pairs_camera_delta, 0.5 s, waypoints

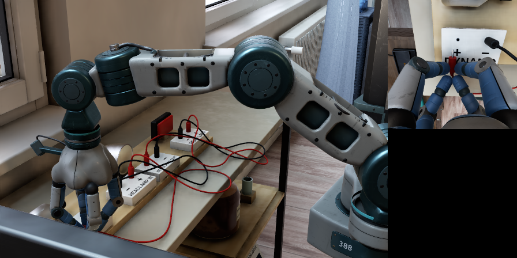R -186 171 940, 0 93 37, 93 -14 35, 12, tips 0 -18 157, 18 0 157, 0 13 155, -13 0 155. Base. Camera 576, 0 -93 -37

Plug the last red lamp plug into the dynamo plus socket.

position x=+1 y=-2 z=+13 rotation rx=+0.4 ry=+1.9 rz=+0.6 grip=-12 thumb thumb_x=+0 thumb_y=+3 thumb_z=-1 index index_x=-6 index_y=+0 index_z=-3 middle middle_x=+0 middle_y=-1 middle_z=-1 ring ring_x=+1 ring_y=+0 ring_z=+0 | base forward=+0 left=+0 turn_left=+0.0
